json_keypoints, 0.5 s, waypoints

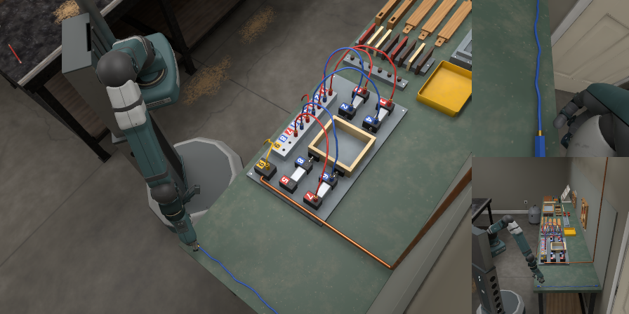R 80 -552 878, -1 23 -97, 1 -97 -23, 38, tips 15 11 113, 15 83 113, 7 44 74. Base. Camera 327 -1014 2100, -3 50 -87, 96 -22 -16
{"arm": {"points": [80.4, -579.9, 994.4, 79.4, -523.7, 884.5, 80.2, -579.8, 871.0], "thumb": [14.9, 10.6, 112.9], "index": [14.8, 82.8, 113.3], "middle": [6.6, 43.9, 74.0]}, "base": [0.0, 0.0, 0.000]}

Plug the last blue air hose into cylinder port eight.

{"arm": {"points": [92.6, -594.5, 986.6, 92.1, -538.7, 876.4, 93.4, -595.3, 863.1], "thumb": [14.2, 9.8, 112.0], "index": [15.3, 83.1, 113.2], "middle": [6.6, 43.9, 74.2]}, "base": [0.1, 0.0, 0.000]}
